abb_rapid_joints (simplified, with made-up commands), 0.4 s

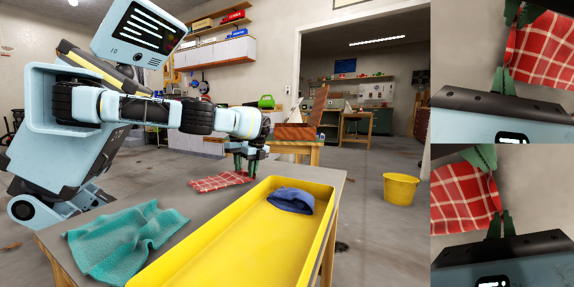R joints 116 10 -92 53 93 -83 -71, 637 -77 23, -9 10 -99, 92 39 -4, 8. L joints 113 10 -88 68 83 -79 -9, 599 10 24, 2 -13 -99, -92 -39 3, 2. Torso joints 296. Base. Camera 395 -864 302, 11 98 -18, 99 -12 -2
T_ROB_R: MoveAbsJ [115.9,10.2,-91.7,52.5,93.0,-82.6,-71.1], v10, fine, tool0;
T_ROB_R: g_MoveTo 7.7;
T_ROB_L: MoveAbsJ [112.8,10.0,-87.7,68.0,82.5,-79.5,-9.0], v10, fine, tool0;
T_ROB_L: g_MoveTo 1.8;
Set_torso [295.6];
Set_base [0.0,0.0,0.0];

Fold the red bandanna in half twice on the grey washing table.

T_ROB_R: MoveAbsJ [116.8,11.2,-91.2,54.7,93.1,-83.5,-69.8], v30, fine, tool0;
T_ROB_R: g_MoveTo 4.1;
T_ROB_L: MoveAbsJ [113.7,10.6,-87.0,69.9,83.1,-80.9,-7.8], v40, fine, tool0;
T_ROB_L: g_MoveTo 2.4;
